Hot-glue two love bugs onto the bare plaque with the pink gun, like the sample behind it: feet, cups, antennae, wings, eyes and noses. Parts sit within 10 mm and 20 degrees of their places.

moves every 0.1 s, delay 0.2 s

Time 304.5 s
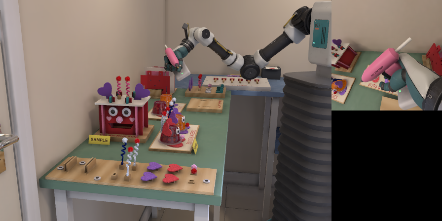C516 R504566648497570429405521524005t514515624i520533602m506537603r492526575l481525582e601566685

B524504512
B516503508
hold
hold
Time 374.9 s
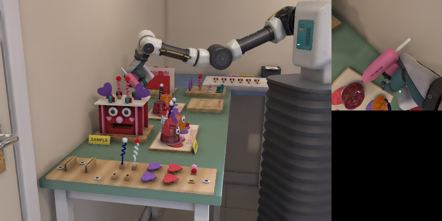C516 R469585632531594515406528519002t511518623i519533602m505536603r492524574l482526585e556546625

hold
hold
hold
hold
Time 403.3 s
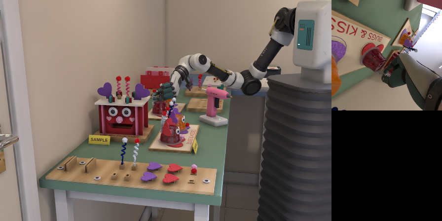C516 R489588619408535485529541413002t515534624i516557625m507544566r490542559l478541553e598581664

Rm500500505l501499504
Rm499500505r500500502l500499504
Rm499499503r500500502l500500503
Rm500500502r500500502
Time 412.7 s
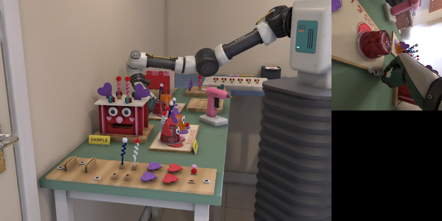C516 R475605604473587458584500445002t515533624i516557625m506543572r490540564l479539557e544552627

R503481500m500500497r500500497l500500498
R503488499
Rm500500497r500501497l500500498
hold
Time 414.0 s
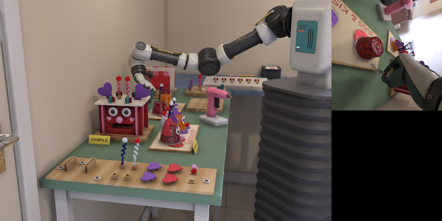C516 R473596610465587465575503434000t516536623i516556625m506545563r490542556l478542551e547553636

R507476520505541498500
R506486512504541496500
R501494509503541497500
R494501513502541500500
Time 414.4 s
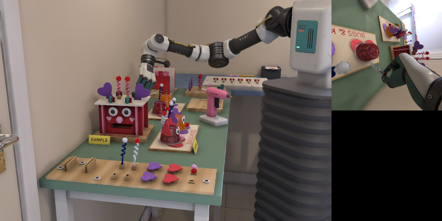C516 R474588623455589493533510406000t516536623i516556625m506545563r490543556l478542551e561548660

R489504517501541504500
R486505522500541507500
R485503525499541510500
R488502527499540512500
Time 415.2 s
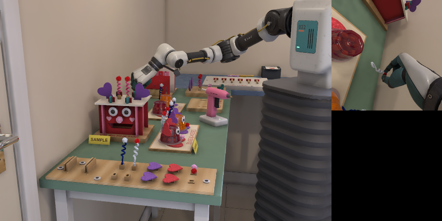C516 R467590640461583538434503425000t516536623i516556625m506545563r490543556l478542551e574545672

R509505534496541506500
R505507541497542503500
R500509544498542500500
R497513537499537496500
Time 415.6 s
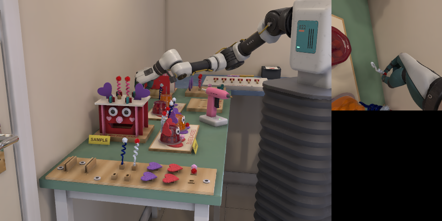C516 R471592652476583551406492468000t516536623i516556625m506545563r490543556l478542551e578553670

R495518524499530493500
R497523511499520493500
R499526502499511495500
R501523500500504497500
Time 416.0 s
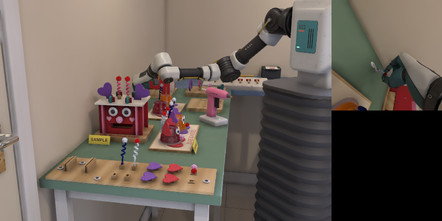C516 R470598665504584554401496513000t516536623i516556625m506545563r490543556l478542551e572564656

R501516500
R501508500
hold
hold
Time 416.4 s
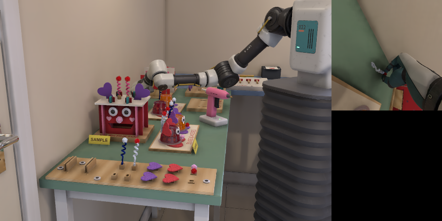C516 R470606666510584553402500519000t516536623i516556625m506545563r490543556l478542551e569569647

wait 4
R500498499
hold
hold
hold
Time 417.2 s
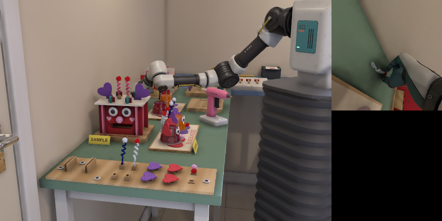C516 R470607666510584553402500519000t516536623i516556625m506545563r490543556l478542551e569569646

Rt500507498i501492497
Rt500504499i501495498
Rt500502500i501496499m500500501r500500501l501499501
Rt500502500i500498500m500500502r500499502l501499502
Rt500501500i500499500m500499504r500499503l501499503
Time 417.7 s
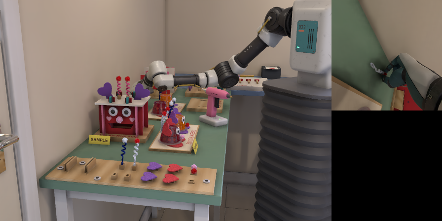C516 R470607666510584553402500519000t515535624i516556625m506545563r490543556l478542551e569569646

Rm500499504r500499503l500499503
Rt500501500m500499504r500499503l500499503
Rt500501500i500499500m500500501r500500501l500500501
Rt500501500i500499500m500500498r500500498l500501498
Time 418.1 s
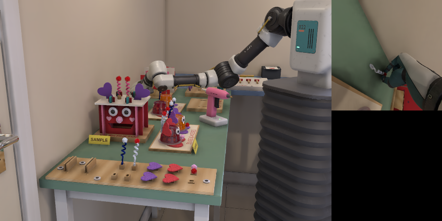C516 R470607666510584553402500519001t515534624i516556625m506544568r490542560l478540554e569569646

Rt500498500i500502500m500501497r500500498l500501498
Rt500496500i499504500m500500498r500500498
Rt500493500i499510500m500500501r500500501l501500501
Rt500495500i499510500m500500502r500500503l500500502
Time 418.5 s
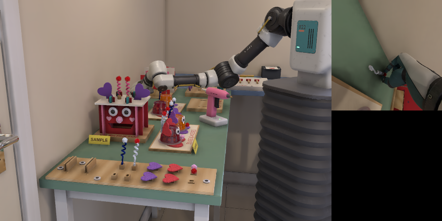C516 R470607666510584553402500519005t515531624i516558625m507544566r490542558l478541553e569569646

Rt500499500i499506500m500500502r500500504l501498505
Rm500500502r500500504
R501495497t500501500i500499500m500500502r500500502
R501488493m500500502r500500502l500500502
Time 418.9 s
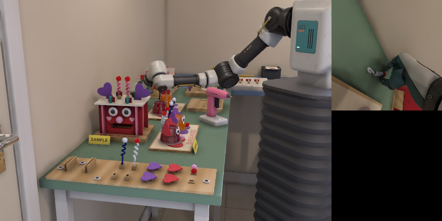C516 R470607666510584553402500519013t515528624i515567625m507544568r490541563l479539557e569569646

R500481488500500501500m500500502
R499475485m500500502
R498475485m500500502r500499501
R498479488m500500502
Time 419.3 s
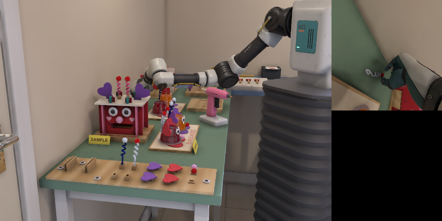C516 R470602663510584553402499519012t515528624i515566625m507544570r490541564l479539559e568569646

R500487492m499500502r500499501
R501492496m499500502
Rm500500502
hold
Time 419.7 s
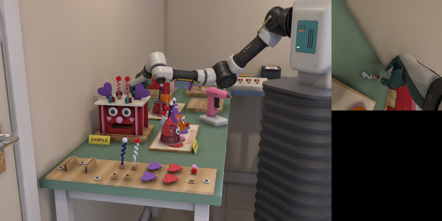C516 R469596659510584553402499519012t515528624i515566625m506544572r490540566l479539559e566568644

Rm500500501
R501497498499500500500
R499491489496499501500
R497483477492497502500
R495473463487495504500
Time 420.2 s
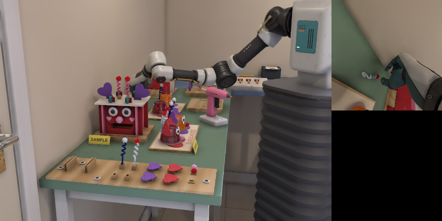C516 R469596659510585553402500519012t515528624i515566625m506543574r490540566l479539559e566568644

R495467454484493504500
R496462448482491504500
R498461447481487503500
R500461446480482502500
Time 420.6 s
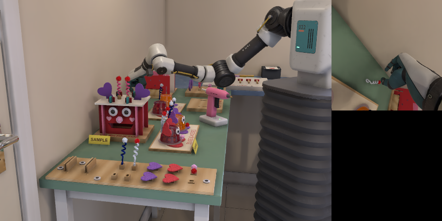C516 R467586644502593538401498512012t515528624i515566625m506543574r490540566l479539559e563566643

R503462447480477501500
R508466448479473501500
R512470450478470501500
R519475452476470501500
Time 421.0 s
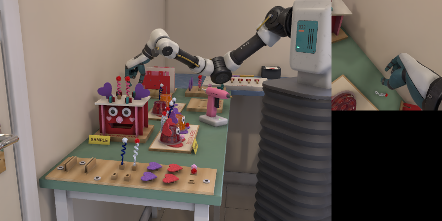C516 R466573623494599513401496488012t515528624i515566625m506543574r490540566l479539559e560561647

R523477455474472500500
R526483460471479499500
R525487465470487499500
R519494474475496498500
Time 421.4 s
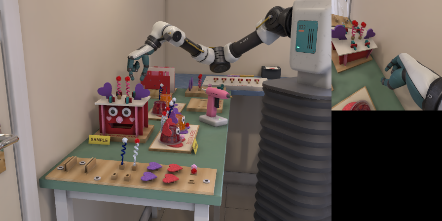C516 R472565606494599485410488458012t515528624i515566625m506543574r490540566l479539559e562552659

R513499482481501498500
R506502490489502499500
hold
hold
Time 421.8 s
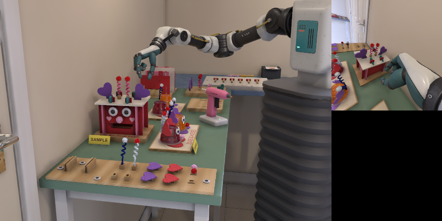C516 R480562594499588452414475456012t515528624i515566625m506543574r490540566l479539559e568537673

hold
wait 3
R500499499
hold
hold
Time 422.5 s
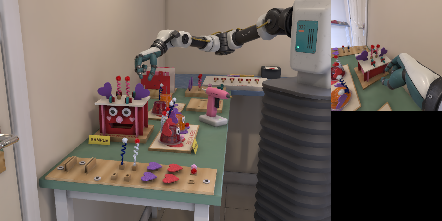C516 R480562593498587450414474457012t515528624i515566625m506543574r490540566l479539559e568537673

hold
B499499498
B494495494
B487488487
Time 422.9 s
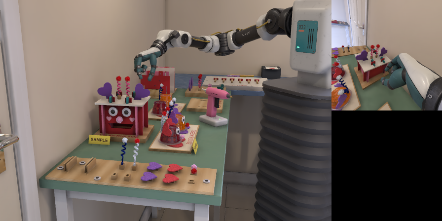C516 R480563593498587450414474457012t515528624i515566625m506543574r490540566l479539559e568538673

B480482481
B474478475
B470475472
B468473470
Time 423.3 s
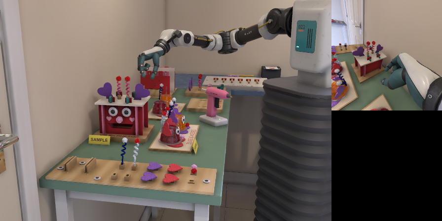C516 R483563606496587450412474460012t515528624i515566625m506543574r490540566l479539559e574537681

B469473470
B472476472
B476479475
B481484481
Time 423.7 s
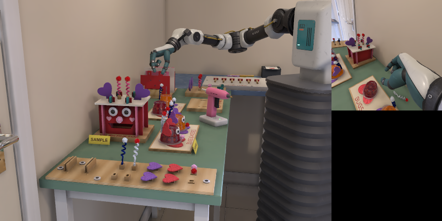C516 R493562636492587451409474468012t515528624i515566625m506543574r490540566l479539559e589537701

B487489487
hold
hold
hold
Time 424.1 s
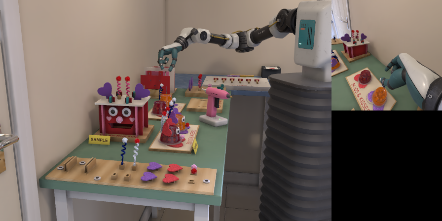C516 R501562652489587451408473473012t515528624i515566625m506543574r490540566l479539559e601538714

hold
hold
hold
hold
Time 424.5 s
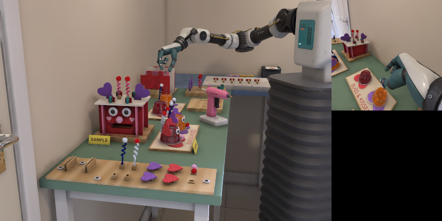C516 R500563651490587451408474473012t515528624i515566625m506543574r490540566l479539559e601538714

hold
hold
R506507490496499498500
R513517482492497495500
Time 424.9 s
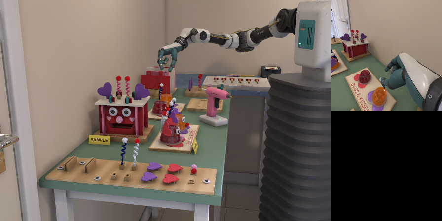C516 R500562651490587451408474473012t515528624i515566625m506543574r490540566l479539559e601538714

R522528471487495492500
R527531465484494490500
R532533459481495489500
R535531458479495488500
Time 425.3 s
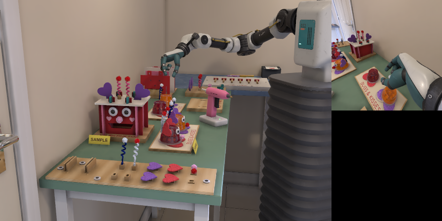C516 R506570644498581441407477472012t515528624i515566625m506543574r490540566l479539559e602542713

R539529456478496488500
R540526457476496488500
R542521456475498487500
R543518457474499486500
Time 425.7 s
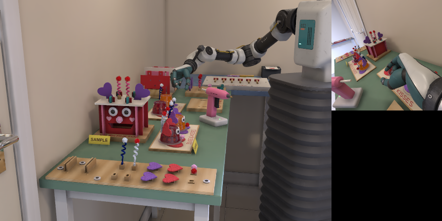C516 R522582625515557419405484471012t515528624i515566625m506543574r490540566l479539559e610558707

R544513458473500485500
R541508462474501486500
R532503470478502489500
R522501480485502492500
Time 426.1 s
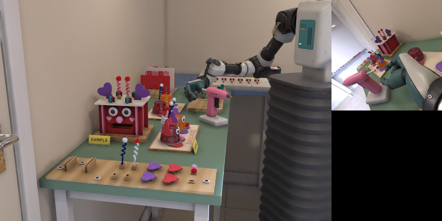C516 R538587609523522405403493475012t515528624i515566625m506543574r490540566l479539559e622570699

R511499490492501496500
hold
hold
hold
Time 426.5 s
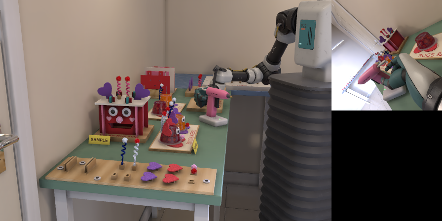C516 R544586604522507403402497478012t515528624i515566625m506543574r490540566l479539559e627574695

hold
hold
Rt500496501i500506501m500500504r500500501
Rt500484502i500519502m499502519r500497512l501498506
Rt500470501i502530501m498522542r498512541l501500526
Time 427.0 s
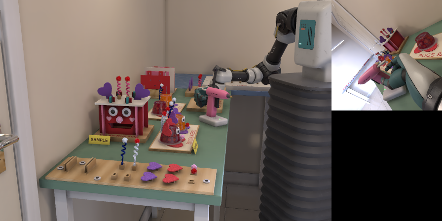C516 R544587604522507403403497478013t515527625i515567626m506543575r490540566l479539559e627574695

Rt500467498i505530498m497555545r496547553l497524546
Rt500476496i504520496m499553528r497564539l492560537
Ri504510497m500535507r500547514l492562514
Rm501517500r501525500l496536497
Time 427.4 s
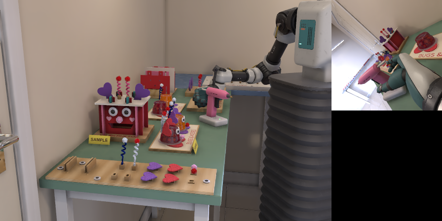C516 R544587604522507403403497478079t515496625i518600626m504580624r487567618l478550600e627574695

Rr500511498l500512495
Rm500505500l501505497
hold
Rl500502499
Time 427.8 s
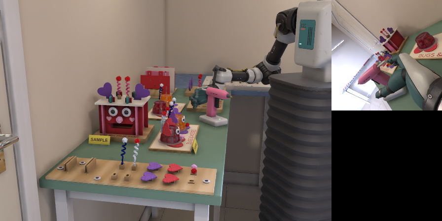C516 R544587604522507403403497478096t515488623i521602625m504606626r487606622l472601604e627574695

hold
hold
Rl500501500
hold
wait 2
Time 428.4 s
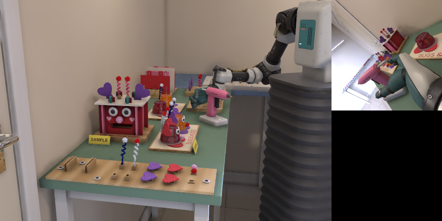C516 R544587604522507403403497478096t515488623i521602625m504606626r487607621l472604602e627574695

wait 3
R503502485t500510502i500497500m500494500r500493500l500495503
R507505472i500490500m500488500r500487500l500491505
R509505462t500509501m500489500r500488500l500495503
R509504461t500505500i500498499m500496500r500495500l500496502
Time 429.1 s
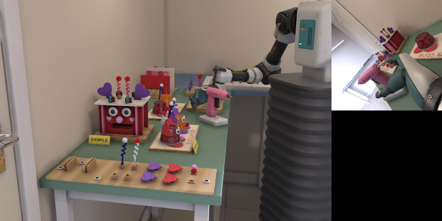C516 R544587602522507403403497478093t515493624i521598626m504603626r487603621l472600604e630579689

R508503464t500503500i500500499m500496500r500498500
R507502468t500503501i500499500m500498500
R505501477t501512501i500493500m500496500
R503500484t500505500i500499500m500499500r500499500
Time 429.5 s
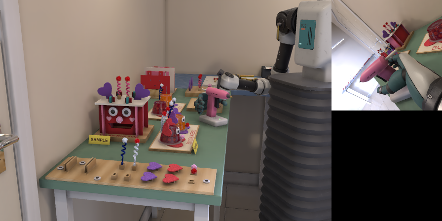C516 R548589589522507403403497478079t515500625i521593626m504595626r487594621l472595607e635588673

R502500491t500511500i500496501m500497500
R501499496t500494499i500504500m500501500
Rt500493499
Ri500503499
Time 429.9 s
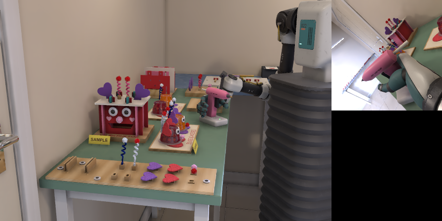C516 R549590583522507403403497478065t515510625i521589626m504591626r487593621l472595607e638591662

hold
Rt501504500i500485500m500485500r500485500l497498501
Ri501486501m499488501r499486501l496486504
Ri502492502m498492503r498482498l497483505
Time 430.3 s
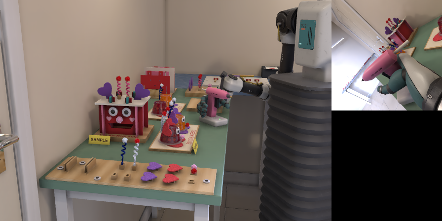C516 R549590583522507403403497478075t515502624i521592625m504593626r487593621l472595607e638591662

Ri501492502m499492503r499483497l498483503
Ri501492501m500490501r501483496l501484501
Ri500489500m501487499r502484494l502483500
Ri499488499m501487498r502485493l505485499
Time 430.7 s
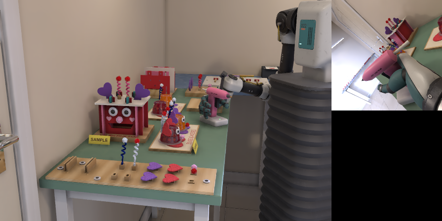C516 R549590583522507403403497478058t516506624i522579628m503580629r486571620l468578612e638591662

Ri499488499m500487498r502486492l506486497
Ri499488498m500488498r502487491l507487496
Ri499491498m500492498r502488490l507487495
Rr501489490l506487494
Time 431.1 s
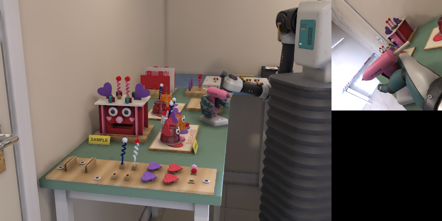C516 R549590583522507403403497478041t516507624i522563627m504563627r488551612l473557611e638591662

Rr501490489l505487493
Rr501491488l505488492
Rr501492488l506489491
Rt501513500i500493496m501488492r501495490l500502499
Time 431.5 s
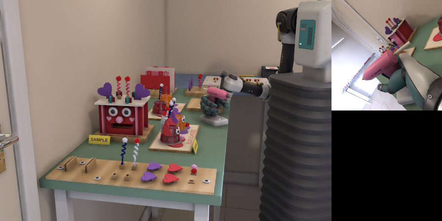C516 R549590583522507403403497478033t516507624i521555625m504555625r490536599l479540604e638591662

Rt502521499i500492496m501487492r501494487l500503500
Rt503526498i500493496m501489492r501496489
Rt502521499i499494496m501494494r500498491
Rt500510500i499495496m500497495r500499492l502500499
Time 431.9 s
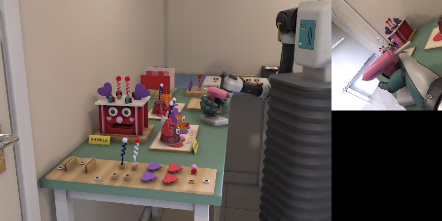C516 R549590583522507403403497478014t517518625i521549622m504545619r492527584l481536599e638591662

Rt498496501i500496496m500498495r500499491
Rt495482501i500496496m500498495r500498489
Rt494472499i500496496m500498495r499498489
Rt495472498i500496496m500499495r499499490
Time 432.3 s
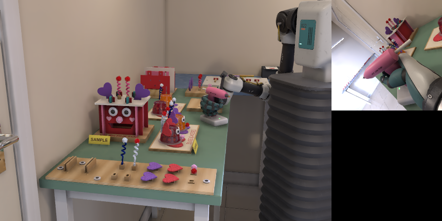C516 R549590583522507403403496478000t518530625i520542617m505539612r492526577l481536599e638591662

Rt498484498i500497496m500499495
hold
hold
hold
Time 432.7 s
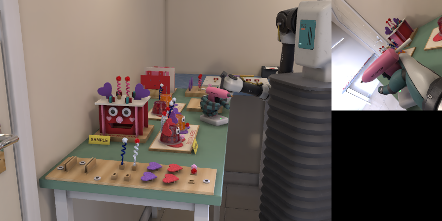C516 R549590583522507403403496478022t512500624i520537612m505537605r491523574l482536598e638591662

R500486499501500499500
R499474500
R491470502505500500500
R481477506511500501500
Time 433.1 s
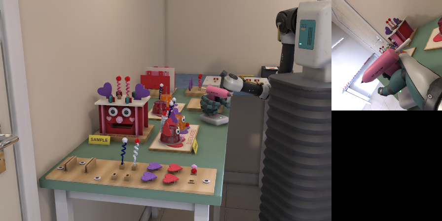C516 R549587583522507403403497478023t512499623i520537611m505537603r491523573l482536598e638591662

R464482513518501502500
R450483519523502502500
R441482526526505501500
R438480529527507499500
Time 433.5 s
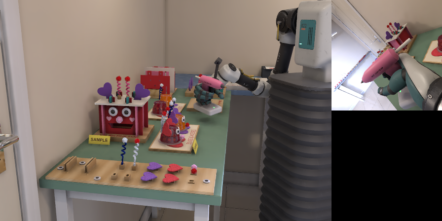C516 R540580586521523405402499478023t512499623i520537611m505537603r491523573l482536598e630591663

R439480531526508497500
R439481530525507495500
R438486529527503493500
R438491526529499491500
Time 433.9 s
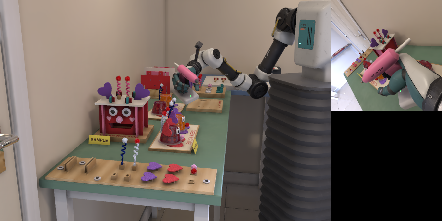C516 R516575598515552416401507487023t512499623i520537611m505537603r491523573l482536598e606586664

R441496522531497491500
R447501518531497493500
R454505517531498495500
R459510522531499497500
